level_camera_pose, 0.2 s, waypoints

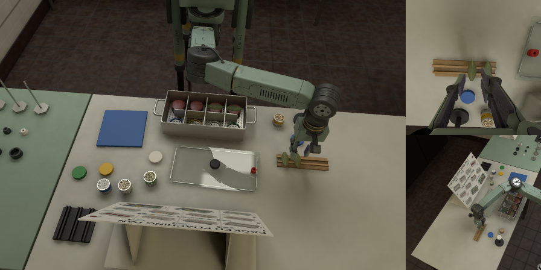R 314 865 540, -1 100 1, -100 -1 5, 33. Base. Camera 933, 0 82 57, 100 0 0
R579716385499600501400499505033 B500500500

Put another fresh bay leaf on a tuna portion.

R579718384500600500400500509033
